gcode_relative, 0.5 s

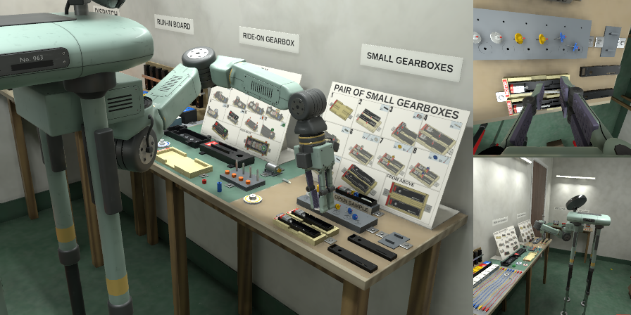R 592 -279 69, 1 -23 -97, 0 -97 23, 27. Base. Camera -265 -985 628, 59 71 -37, 77 -64 -1

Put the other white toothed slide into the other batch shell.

G91 G1 X-4.8 Y6.7 Z-17.3 A-0.8 B0.1 C0.0 S22.4
